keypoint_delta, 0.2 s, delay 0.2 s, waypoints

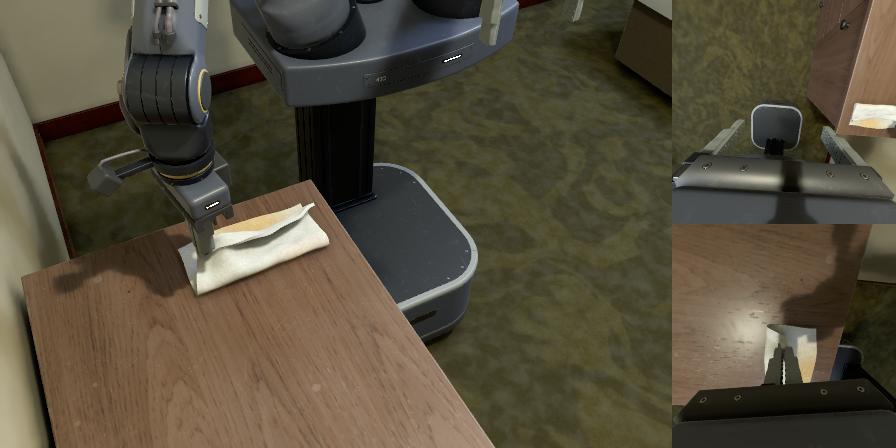R -169 604 545, 0 100 0, -59 0 80, 3. L 225 396 700, 0 100 0, -90 0 -44, 110. Camera 1470, -1 73 69, 100 1 0

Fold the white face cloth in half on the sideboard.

R482526513494501503504501499 L500500500500500500500500500
